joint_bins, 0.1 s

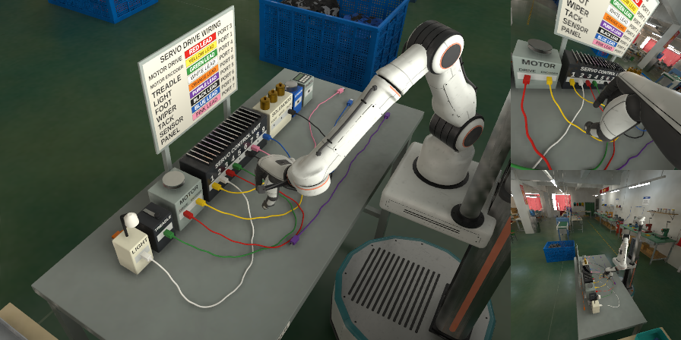R joints -62 26 107 -78 76 117, 479 395 111, 25 1 -97, 75 -63 19, 25, tips 21 34 177, 22 99 178, 9 62 105, -14 57 93, -30 56 84. Torso joints 516. Base. Camera -27 1218 1095, 40 -62 -67, -85 -53 -1

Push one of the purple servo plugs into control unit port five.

126 119 140 128 115 130 47 128 128 128 128 128 128 128 128 128 128 128 128 128 128 128 128 128 128 128
